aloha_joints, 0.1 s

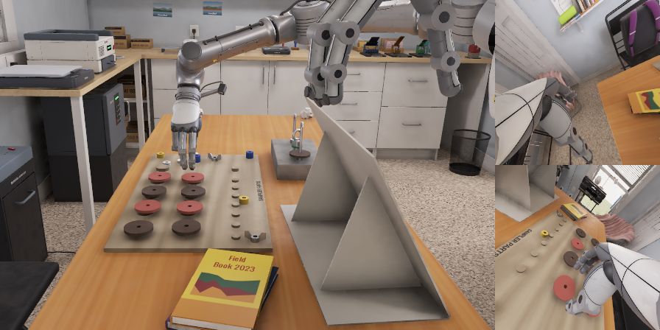R joints 65 65 -77 59 135 -61 -79, 685 -464 72, 0 0 -100, 34 94 0, 65, tips 12 10 134, 26 91 136, 7 91 135, -11 44 71. L joints 62 65 -30 120 65 -98 57, 638 284 388, 0 0 -100, -100 0 0, 104, tips 9 10 133, 25 -112 135, 6 -113 135, -11 -113 131. Torso joints 654. Base. Camera 864 626 453, -27 -90 -34, -96 28 2
[1.075, 1.128, -0.532, 2.095, 1.139, -1.714, 0.999, 1.00, 0.009, 0.010, 0.133, 0.025, -0.112, 0.135, 0.006, -0.113, 0.135, -0.011, -0.113, 0.131, 1.134, 1.141, -1.349, 1.034, 2.352, -1.072, -1.386, 0.63, 0.012, 0.010, 0.134, 0.026, 0.091, 0.136, 0.007, 0.091, 0.135, -0.011, 0.044, 0.071, 0.654, 0.000, 0.000, 0.000]

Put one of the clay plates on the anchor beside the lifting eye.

[1.076, 1.127, -0.532, 2.094, 1.138, -1.714, 0.999, 1.00, 0.009, 0.010, 0.133, 0.025, -0.112, 0.135, 0.006, -0.113, 0.135, -0.011, -0.113, 0.131, 1.116, 1.127, -1.343, 1.028, 2.347, -1.059, -1.394, 0.63, 0.012, 0.010, 0.134, 0.026, 0.091, 0.136, 0.007, 0.092, 0.135, -0.011, 0.044, 0.071, 0.654, 0.000, 0.000, 0.000]
